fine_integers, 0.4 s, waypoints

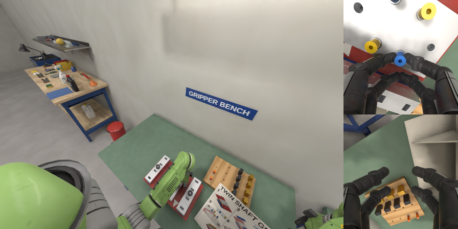R 327 -439 248, 0 0 -100, -71 70 0, 36, tips 19 -26 146, 18 26 146, -18 26 146, -18 -25 146. L 402 59 117, 0 1 -100, 99 13 0, 8, tips 18 11 145, 18 -13 145, -18 -6 145, -18 3 145. Base. Camera 114 27 900, 72 25 -64, 33 -94 0
32735,-43888,24784,-12092,28950,22,3554,1877,-2568,14629,1842,2586,14644,-1842,2557,14602,-1843,-2544,14634,40207,5940,11748,-20676,-23559,-65,785,1806,1073,14473,1842,-1311,14500,-1842,-600,14505,-1842,320,14500,0,0,0

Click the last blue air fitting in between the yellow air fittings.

32636,-43911,24832,-12087,28938,22,3511,1878,-2621,14700,1842,2603,14711,-1842,2566,14596,-1842,-2501,14627,40122,5938,12322,-20702,-23612,-20,0,1899,-1585,12906,1842,2832,11891,-1842,3146,11751,-1842,-3407,11646,-12,-7,1
